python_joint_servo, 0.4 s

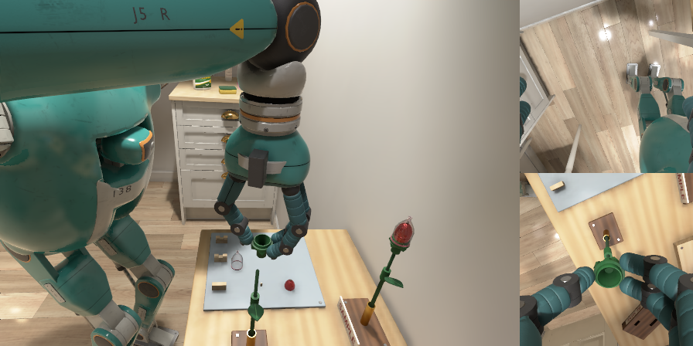R joints 128 72 -88 95 111 -92 49, 516 -219 238, 2 0 -100, 100 2 2, 20, tips 0 -18 145, 12 19 146, -12 19 147. L joints 150 2 83 100 -128 -114 7, 363 354 407, 0 0 -100, 0 -100 0, 126, tips 0 75 145, 12 -74 147, -12 -74 147. Torso joints 417. Base. Camera 570 -473 477, -20 85 -49, 96 27 7
right.servo_j([2.239, 1.252, -1.533, 1.655, 1.944, -1.613, 0.854])
right.gripper.move(0.020)
right.move_thumb(0.000, -0.018, 0.145)
right.move_index(0.012, 0.019, 0.146)
right.move_middle(-0.012, 0.019, 0.147)
left.servo_j([2.619, 0.032, 1.457, 1.748, -2.241, -1.994, 0.121])
left.gripper.move(0.126)
left.move_thumb(0.000, 0.075, 0.145)
left.move_index(0.012, -0.074, 0.147)
left.move_middle(-0.012, -0.074, 0.147)
torso.move(0.417)
base.move(0.000, 0.000, 0.000)

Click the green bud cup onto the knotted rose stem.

right.servo_j([2.228, 1.280, -1.529, 1.645, 1.939, -1.622, 0.821])
right.gripper.move(0.005)
right.move_thumb(0.000, -0.015, 0.144)
right.move_index(0.012, 0.017, 0.145)
right.move_middle(-0.012, 0.016, 0.146)
